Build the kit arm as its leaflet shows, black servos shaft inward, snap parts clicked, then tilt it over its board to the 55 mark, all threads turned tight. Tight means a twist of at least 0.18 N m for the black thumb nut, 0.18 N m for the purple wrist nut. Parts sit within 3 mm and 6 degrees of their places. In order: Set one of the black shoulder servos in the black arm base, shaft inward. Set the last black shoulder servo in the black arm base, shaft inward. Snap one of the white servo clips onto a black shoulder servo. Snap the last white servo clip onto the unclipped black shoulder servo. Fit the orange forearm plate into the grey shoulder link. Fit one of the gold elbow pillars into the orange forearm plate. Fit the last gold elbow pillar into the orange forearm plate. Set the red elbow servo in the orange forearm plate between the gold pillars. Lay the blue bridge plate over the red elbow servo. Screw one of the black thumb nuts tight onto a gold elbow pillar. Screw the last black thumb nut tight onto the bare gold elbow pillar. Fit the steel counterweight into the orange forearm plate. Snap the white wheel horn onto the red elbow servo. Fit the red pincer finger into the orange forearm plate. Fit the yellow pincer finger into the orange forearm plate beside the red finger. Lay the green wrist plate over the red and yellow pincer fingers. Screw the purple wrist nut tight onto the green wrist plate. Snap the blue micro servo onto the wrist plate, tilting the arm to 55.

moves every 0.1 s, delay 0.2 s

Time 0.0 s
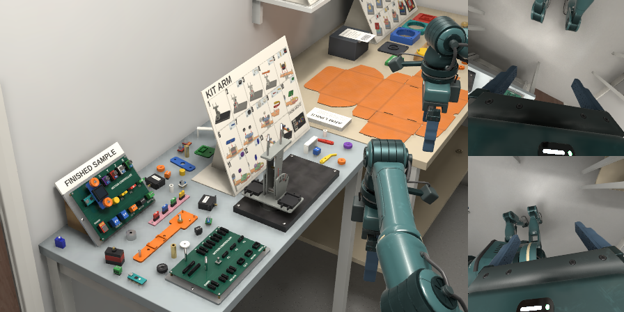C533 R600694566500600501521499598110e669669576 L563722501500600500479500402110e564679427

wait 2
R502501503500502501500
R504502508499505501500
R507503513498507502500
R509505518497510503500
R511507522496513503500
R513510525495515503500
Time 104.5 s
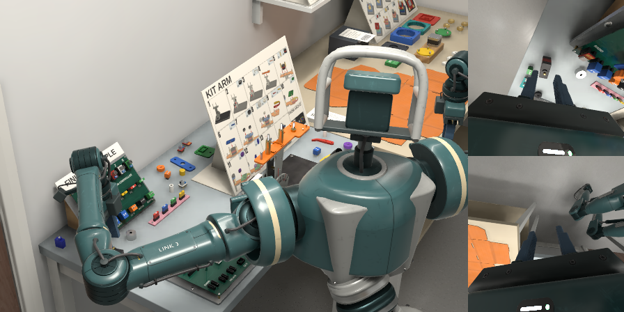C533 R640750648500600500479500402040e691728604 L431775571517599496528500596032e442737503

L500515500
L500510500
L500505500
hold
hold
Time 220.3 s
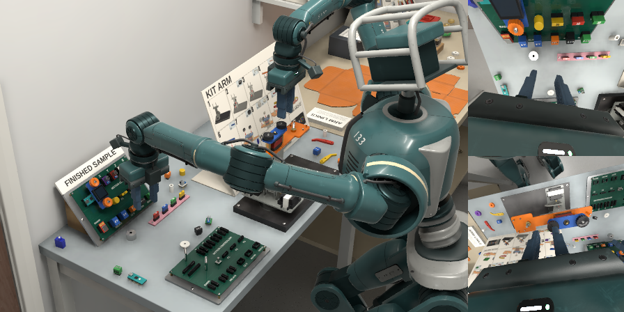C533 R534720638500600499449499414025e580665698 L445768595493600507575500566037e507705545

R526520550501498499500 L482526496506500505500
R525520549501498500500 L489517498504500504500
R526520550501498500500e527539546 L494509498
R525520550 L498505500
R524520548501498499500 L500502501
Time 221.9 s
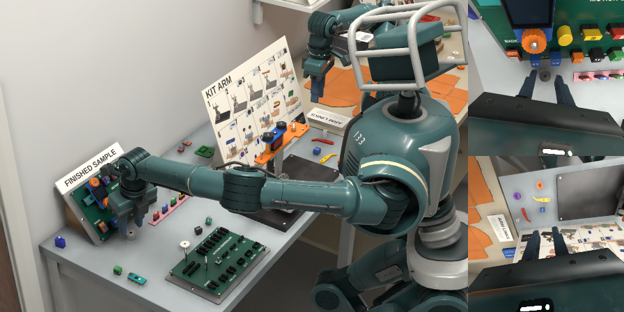C533 R558739687500600500454500411025e608702739 L438782593486598516575500566037e505714542

L500506499
hold
hold
hold
L500500501500500500476
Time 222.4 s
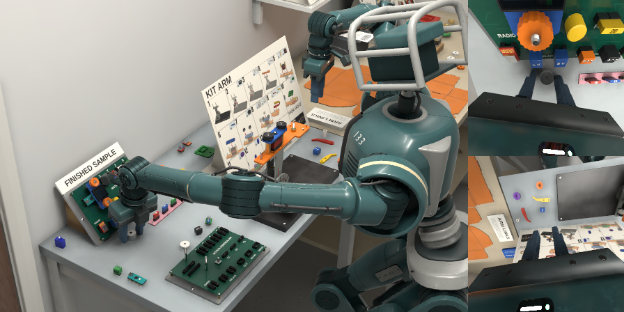C533 R558739687500600500454500411025e608702739 L438786592486598516575500566037e505715541

hold
L500500500
hold
hold
hold
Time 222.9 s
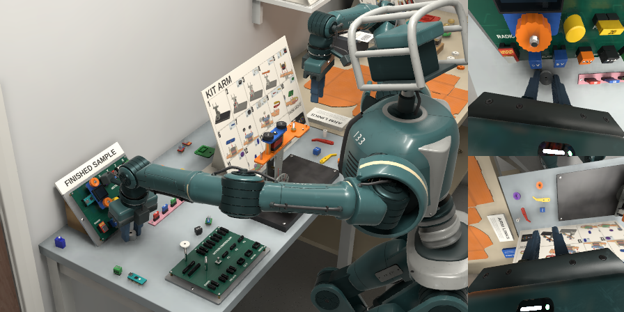C533 R558739687500600500454500411025e608702739 L438786593486598516575500566024e505715542

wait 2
L501488500
L502474500
L509458502500503500500e507476495
L519450503500506500500
L532450505500509500500
L543457508499512500500
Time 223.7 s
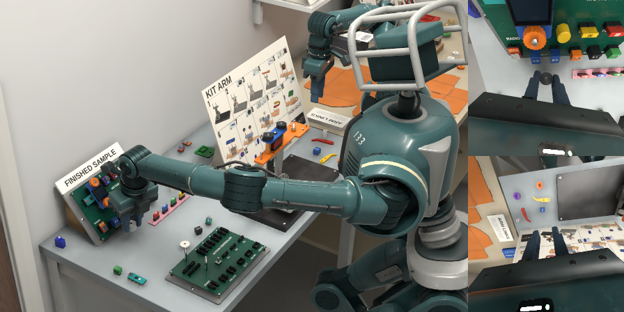C533 R558739687500600500454500411025e608702739 L441773593487598516577500564024e508706539

L550463509499515499500
L553467510500516499500
L555469510500516499500e517480483
L555470510500516499500
L556469510500516499500
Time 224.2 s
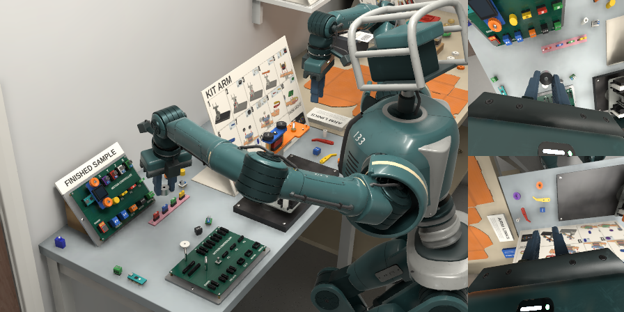C533 R558739687500600500454500411025e608702739 L465752598490598519590501544024e517694528

L556470510499516499500
L556469510499516500500
L555470510500516500500e513484497
L553471509500516499500e513484499
L550473509500515499500
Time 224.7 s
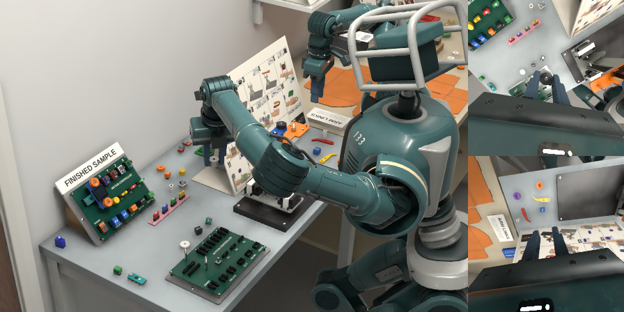C533 R558739687500600500454500411025e608702739 L495735604496598520599501516024e525686523

L538479508500511499500
L526486505500508499500
L513496503
L504502501
L500503500
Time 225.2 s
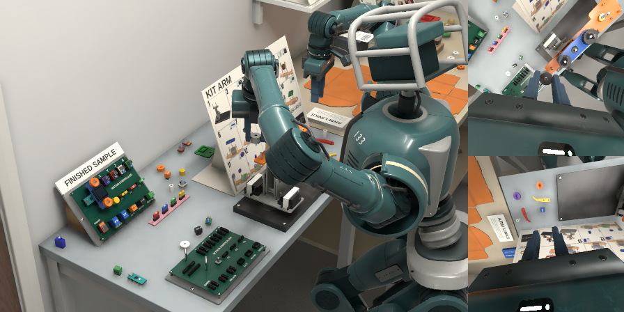C533 R558739687500600500454500411025e608702739 L515724608501598521600500495024e528681524

hold
L500501500
hold
hold
hold
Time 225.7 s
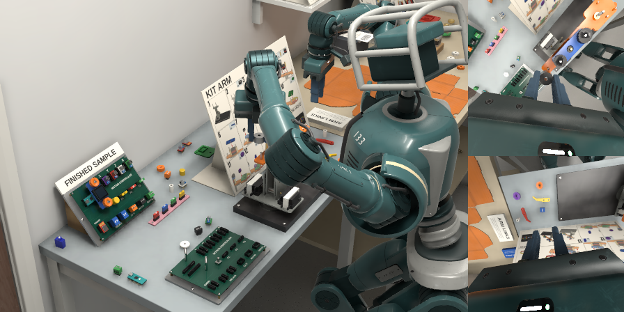C533 R558739687500600500454500411025e608702739 L515725608501598521600500495024e528681524

hold
L502507503
L504515506
L504517505499500499500
L503513503
L501510501
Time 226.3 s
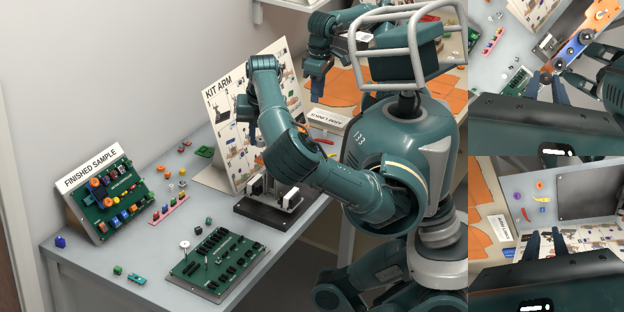C533 R558739687500600500454500411025e608702739 L517730610502598520600499495024e527682525

L500507500
L500506500e501500499
L500505500e501499499
L500503500e501500499
hold
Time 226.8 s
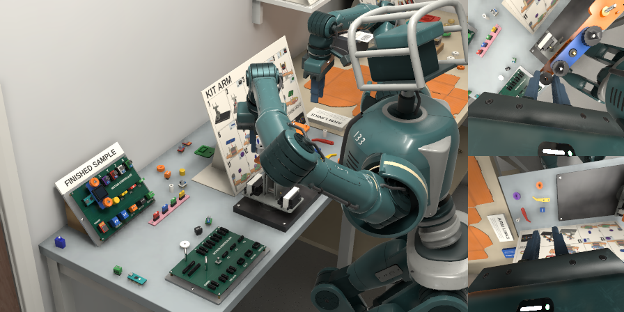C533 R558739687500600500454500411025e608702739 L517734610502598520600499495024e526683525

L500500500
hold
L500501500
L500506500
L500511500
L500511500
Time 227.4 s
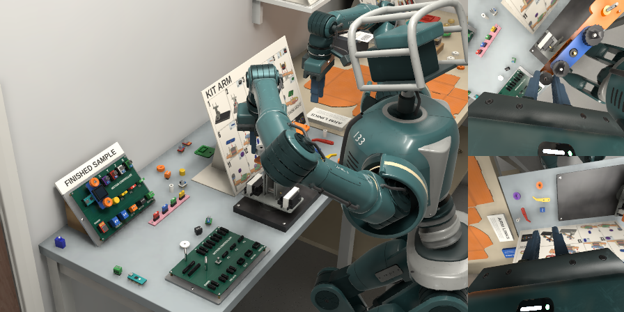C533 R558739687500600500454500411025e608702739 L517735610502598520600499495024e526683525

L499508500
L499504500
hold
hold
L500502500500500500510
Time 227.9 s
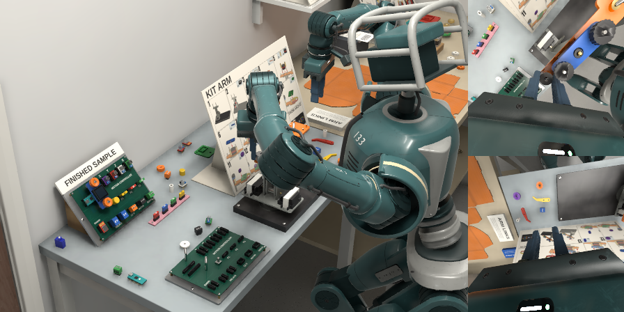C533 R558739687500600500454500411025e608702739 L517739610502598520600499495024e525684525

L500502500500500500508
hold
L500500500
hold
hold
L499488500
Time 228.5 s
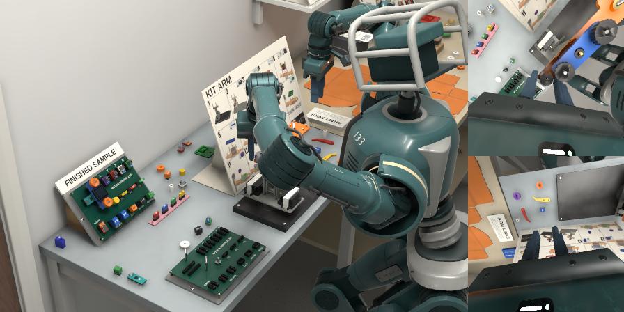C533 R558739687500600500454500411025e608702739 L517739610502598520600499495032e525685525

L497477499500499500504
L489476494499496500500
L481481490498493500500
L482490491498494500500
L487498493499496500500e502498498
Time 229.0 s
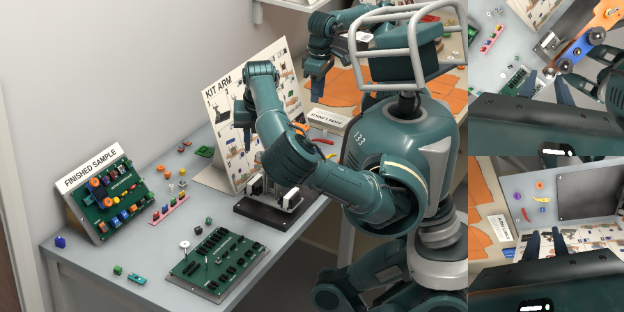C533 R558739687500600500454500411025e608702739 L512730608501598519600499500036e527683524

L484504492499494501500
L477510488498491501500
L470523484496487500500
L464534481495483499500
L463541481495481499500
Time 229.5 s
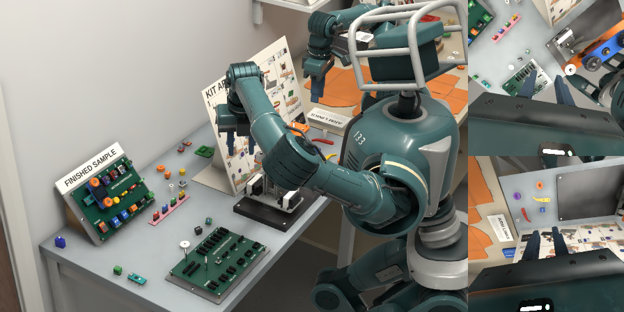C533 R558739687500600500454500411025e608702739 L501734601498599515599500515036e526685523

L464545481495481499500e490512501
L464547481496480499500e489513503
L465545481496481499500e488514505
L467543482496482498500
L470540484496483498500
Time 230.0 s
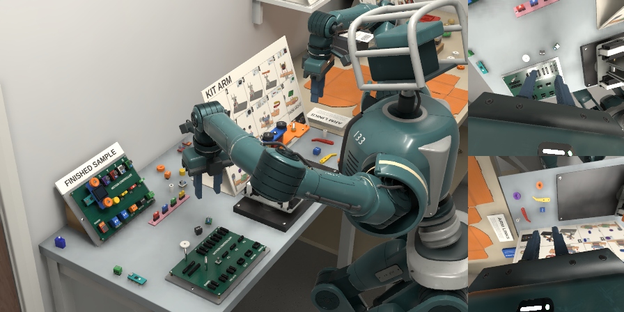C533 R558739687500600500454500411025e608702739 L484756592498600506589499546036e521691523

L477530488497487499500e489517506
L485519493498492500500e491517502
L493510497
L498505499500499500500
R500500500 L500502500
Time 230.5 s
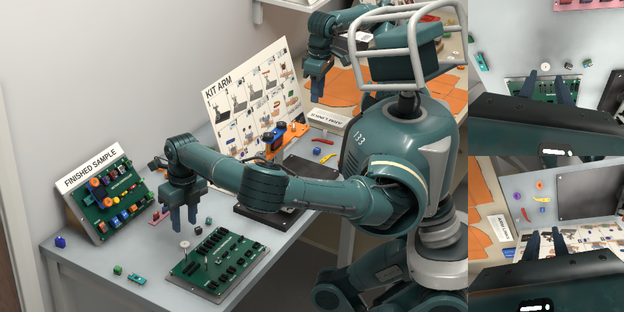C533 R558739687500600500454500411025e608702739 L471773585500600500575500566036e514701526

hold
hold
L500500500
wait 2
L501509500
L501519500
L501526500
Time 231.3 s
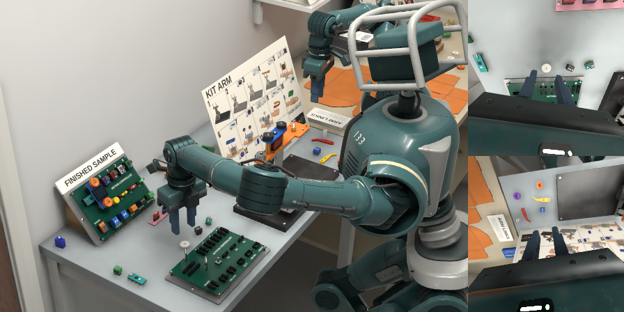C533 R558739687500600500454500411025e608702739 L471774585500600500575500566036e514701526

L500526500
L500520500
L500513500
L500506500
hold
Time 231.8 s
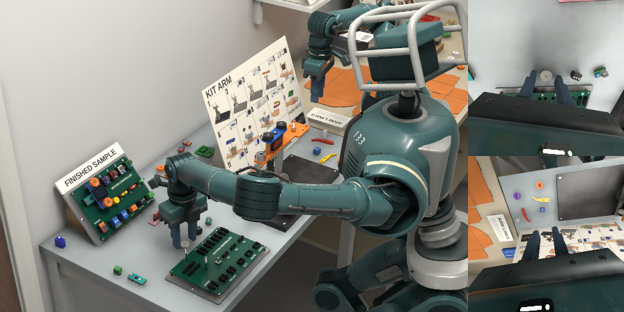C533 R558739687500600500454500411025e608702739 L472786584500600500575500566036e512706526

hold
L500500500500499500476
hold
hold
hold
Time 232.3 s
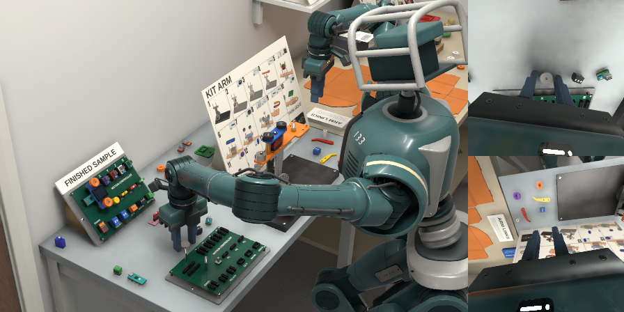C533 R558739687500600500454500411025e608702739 L472787584500600500575500567029e512706527

hold
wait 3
L500488500
L502475501500501500500
L509462506500504500500
L516454511500508500500e510477500
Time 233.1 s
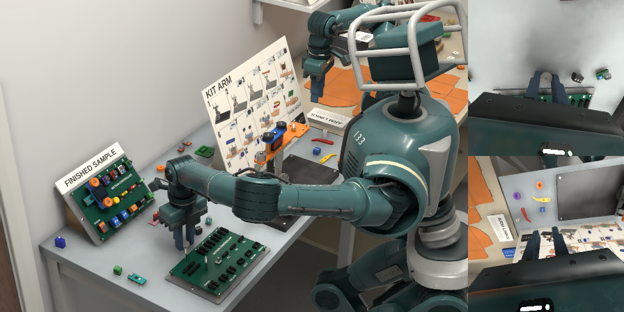C533 R558739687500600500454500411025e608702739 L472783584500600500575500567022e513704526

L524450516500511500500
L530452520500514500500
L533453522499515500500
L533454522499515499500
L532454522500515499500
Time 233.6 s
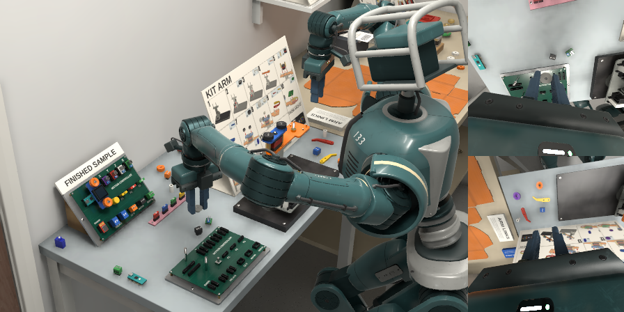C533 R558739687500600500454500411025e608702739 L483758593499600500586501551022e518692527

L532454522500515499500e510478513
L533454522500515500500e511477516
L533454523500515500500e511479518
L535459524500515499500e510481520
L538464526500515499500
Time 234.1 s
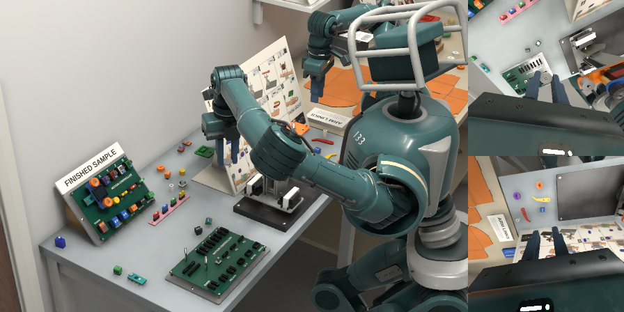C533 R558739687500600500454500411025e608702739 L500733605499600500597501525022e523681535

L541476528500515500500
L541487529500514500500
L533495523500510500500
L522498515500506499500
L511502507500503499500
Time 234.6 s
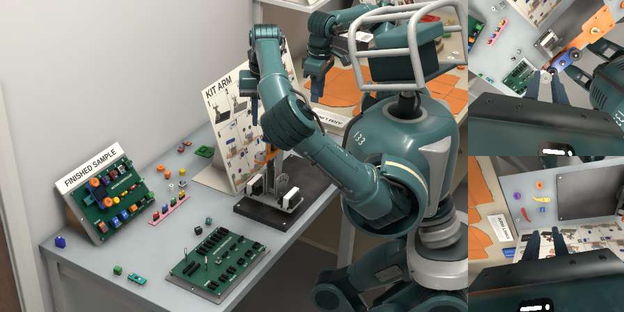C533 R558739687500600500454500411025e608702739 L521719620499600500600501498022e527674547

L503504502
L500504500
hold
L500501500
hold
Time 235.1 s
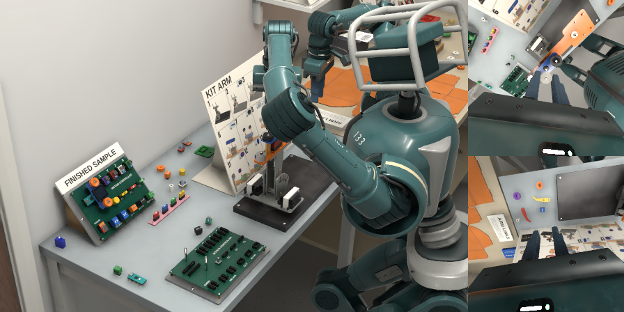C533 R558739687500600500454500411025e608702739 L525720623500600500600500494022e527674549

hold
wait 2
L500507500
L500514500
L500515500e498501499
L500511500
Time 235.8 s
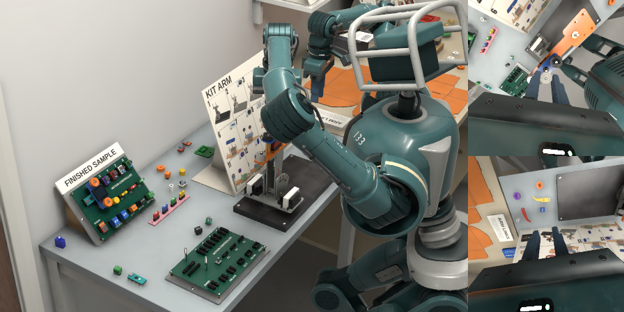C533 R558739687500600500454500411025e608702739 L525723623500600500600500494022e526674548

L500508500
L500506500
L500505500
L500505500
hold
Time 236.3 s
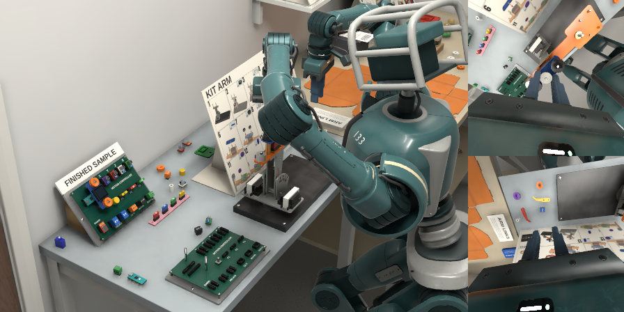C533 R558739687500600500454500411025e608702739 L525727623500600500600500494022e525675548

L500502500
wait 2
L500502500
L500504500
L500506500
L500508500
